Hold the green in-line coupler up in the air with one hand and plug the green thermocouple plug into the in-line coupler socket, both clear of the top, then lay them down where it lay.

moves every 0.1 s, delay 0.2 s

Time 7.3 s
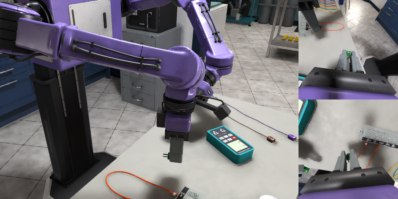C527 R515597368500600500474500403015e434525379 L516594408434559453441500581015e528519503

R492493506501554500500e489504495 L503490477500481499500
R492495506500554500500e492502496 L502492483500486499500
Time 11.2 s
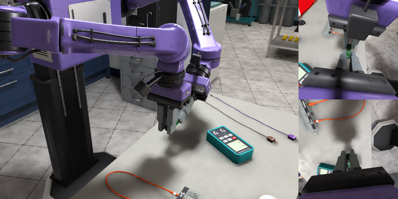C527 R511591388499600497418501557015e430525378 L518589396455560434417500556015e524512502

R505499509503499498500
R506499510504499498500
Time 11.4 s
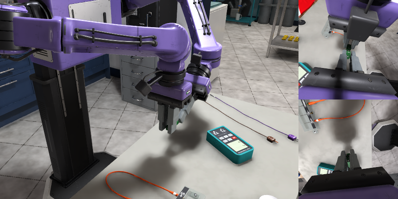C527 R512591388499600496418501557015e430525378 L518589397455560434417500556015e524512502

R506499511504499498500
R506499512504499498500
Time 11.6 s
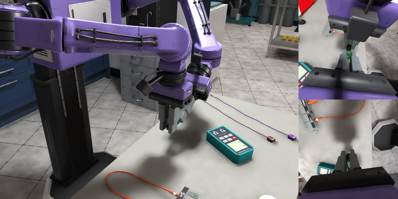C527 R512591388499600497418501557015e431525378 L518589397455560434417500556015e524511502

R505499511
R504499510503499498500 L493500494498500501500
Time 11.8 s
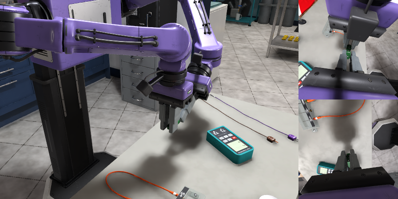C527 R513591389500600498418501557015e431525378 L519589397455560434417500556015e524511502

hold
hold
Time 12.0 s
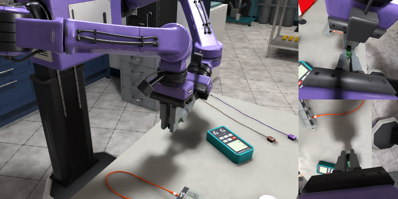C527 R513591390500600499418501557015e431526378 L518588397455560434417500556015e524511502

R503498506
hold
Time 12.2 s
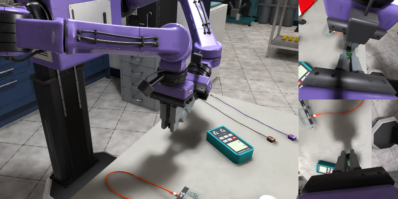C527 R513592390500600500418501557015e431526378 L518589397455560434417500556015e524511502

hold
R501499504
R500499502
R499499500501499500500
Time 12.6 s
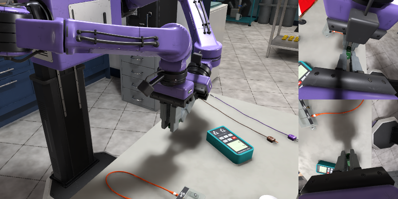C527 R513591390500600500418501557015e431526378 L518588397455560434417500556015e524511502

R498499498499499501500
R498499497
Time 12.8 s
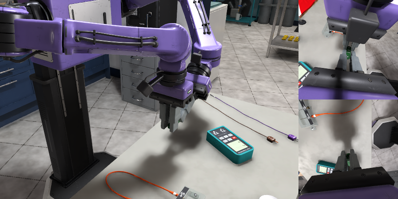C527 R513591390501600500418501557015e431526378 L518588397455560434417500556015e524511502

R497499497498500501500
R497500497
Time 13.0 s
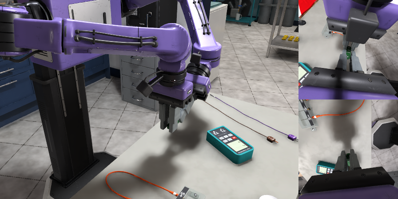C527 R513591390500600500417500556015e431526378 L518588396455560433417500556015e524511502

hold
R499500498500500500500
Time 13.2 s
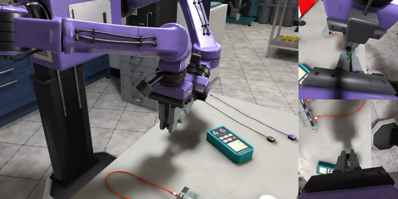C527 R512591389499600498417500556015e430525378 L517588396455559433417500556015e524512502

hold
hold
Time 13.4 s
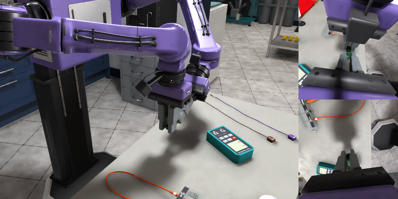C527 R512591389499600498417501556015e430525378 L517588396455558433417500556015e524512502

R500499500
R501499501500500500515
hold
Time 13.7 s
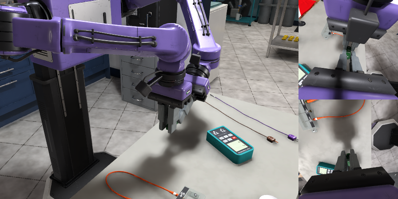C527 R512591389499600498417500556015e430525378 L517588396455558433417500556015e524512502

hold
hold
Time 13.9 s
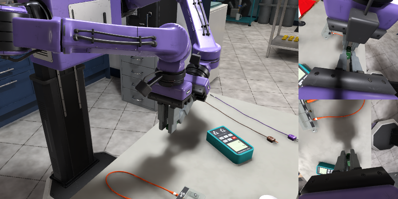C527 R512591389499600498417500556029e430525378 L517589396455559433417500556015e524512502

R499500499
R497498496
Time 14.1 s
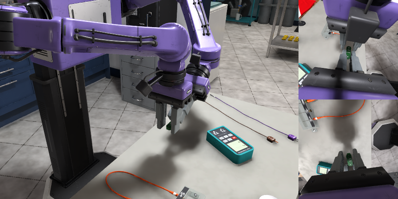C527 R512591389499600498417500556030e430525378 L517589396455559433417500556015e524512502

R493494490 L500500500500501500500
R487487481 L499502504500504500500
R482480473 L498506509500509500500
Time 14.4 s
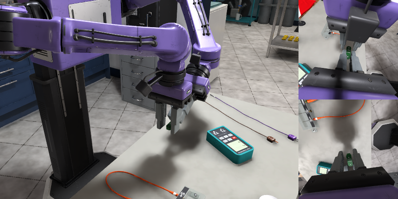C527 R512591388499600498417500556030e430525378 L517589396455559433417500556015e524512502

R480476471 L497510520499517501500
R481476473 L497514530499525501500
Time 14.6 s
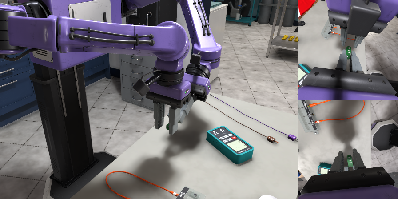C527 R510589386499600498417500556030e428524377 L517589396454559434418500557015e524512502

R486481480 L497516539499530501500
R491487487 L497518543499533501500
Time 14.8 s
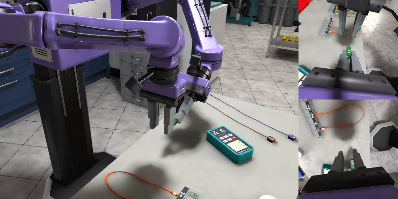C527 R506585380500600498417501556030e423523376 L516590399448559437423500564015e526514502

R495494493 L498520544500534502500
L498522543500533502500
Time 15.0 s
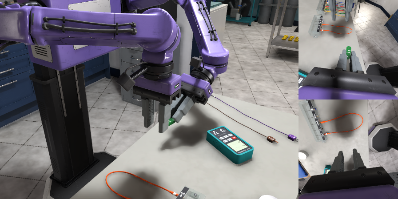C527 R504582377500600499417501556030e420521375 L516592403441558444432500573015e528518503

L499528537500524501500
L499531529500515501500
